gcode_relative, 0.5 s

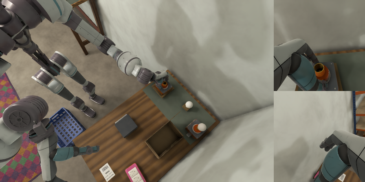R 661 -308 539, 76 19 -61, 8 -97 -21, 119, tips 21 -14 152, 30 130 154, 6 130 155. L 731 329 72, 38 -3 -92, -11 -99 -1, 30, tips 22 -22 153, 22 -92 154, 9 -54 90. Base. Camera 779 -163 1083, -18 31 -93, 87 50 0

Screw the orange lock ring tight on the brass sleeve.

T2 G91 G1 X4.6 Y-1.3 Z0.5 A3.7 B16.0 C-56.8 S15.5
T2 M100 (thumb) 0.0 -2.4 0.0
T2 M100 (index) 0.1 2.4 -0.1
T2 M100 (middle) 0.0 -0.2 -6.7
